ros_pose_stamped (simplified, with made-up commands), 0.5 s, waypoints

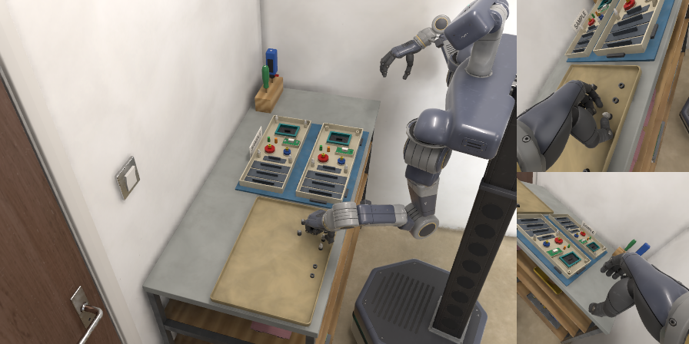R 353 -386 231, 11 22 -97, 84 50 21, 66, tips 14 6 125, 21 87 126, 4 87 125, -12 88 122, -28 89 109. L 320 315 24, 0 -1 -100, -88 47 0, 11, tips 17 -29 106, 18 -65 108, 6 -44 74, -10 -40 66, -22 -39 59. Base. Camera -84 1281 1228, 41 -63 -66, -86 -51 -5
right_pose: {position: {x: 0.3532, y: -0.3861, z: 0.2309}, orientation: {x: -0.483, y: -0.867, z: -0.125, w: 0.008}}
right_gripper: {position: 0.0658}
right_thumb: {thumb_x: 0.0144, thumb_y: 0.0064, thumb_z: 0.1247}
right_index: {index_x: 0.0210, index_y: 0.0873, index_z: 0.1256}
right_middle: {middle_x: 0.0040, middle_y: 0.0873, middle_z: 0.1251}
right_ring: {ring_x: -0.0124, ring_y: 0.0879, ring_z: 0.1217}
right_little: {little_x: -0.0279, little_y: 0.0894, little_z: 0.1092}
left_pose: {position: {x: 0.3204, y: 0.3146, z: 0.0238}, orientation: {x: 0.513, y: -0.859, z: 0.003, w: 0.001}}
left_gripper: {position: 0.0108}
left_thumb: {thumb_x: 0.0172, thumb_y: -0.0286, thumb_z: 0.1062}
left_index: {index_x: 0.0179, index_y: -0.0652, index_z: 0.1076}
left_middle: {middle_x: 0.0062, middle_y: -0.0436, middle_z: 0.0740}
left_ring: {ring_x: -0.0096, ring_y: -0.0405, ring_z: 0.0656}
left_little: {little_x: -0.0216, little_y: -0.0388, little_z: 0.0592}
base: {forward: 0.0000, left: 0.0000, turn_left: 0.000}

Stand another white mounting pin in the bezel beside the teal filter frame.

right_pose: {position: {x: 0.3532, y: -0.3862, z: 0.2308}, orientation: {x: -0.483, y: -0.867, z: -0.125, w: 0.008}}
right_gripper: {position: 0.0662}
right_thumb: {thumb_x: 0.0145, thumb_y: 0.0061, thumb_z: 0.1247}
right_index: {index_x: 0.0210, index_y: 0.0872, index_z: 0.1257}
right_middle: {middle_x: 0.0041, middle_y: 0.0871, middle_z: 0.1253}
right_ring: {ring_x: -0.0125, ring_y: 0.0886, ring_z: 0.1217}
right_little: {little_x: -0.0272, little_y: 0.0903, little_z: 0.1087}
left_pose: {position: {x: 0.3203, y: 0.3143, z: 0.0114}, orientation: {x: 0.513, y: -0.858, z: 0.003, w: 0.001}}
left_gripper: {position: 0.0069}
left_thumb: {thumb_x: 0.0171, thumb_y: -0.0326, thumb_z: 0.1062}
left_index: {index_x: 0.0179, index_y: -0.0612, index_z: 0.1076}
left_middle: {middle_x: 0.0061, middle_y: -0.0433, middle_z: 0.0736}
left_ring: {ring_x: -0.0096, ring_y: -0.0406, ring_z: 0.0649}
left_little: {little_x: -0.0214, little_y: -0.0388, little_z: 0.0593}
